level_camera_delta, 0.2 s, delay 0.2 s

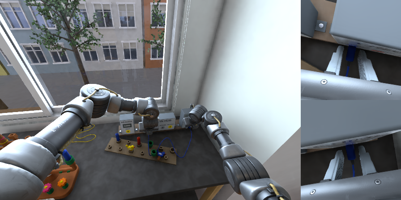R 262 607 572, 6 90 43, 98 -14 16, 30. L -17 610 534, -7 89 46, 99 0 14, 30. Base. Camera 659, 0 57 82, 100 0 0

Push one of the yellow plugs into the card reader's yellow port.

R498467485504501499500 L487467483500500500500
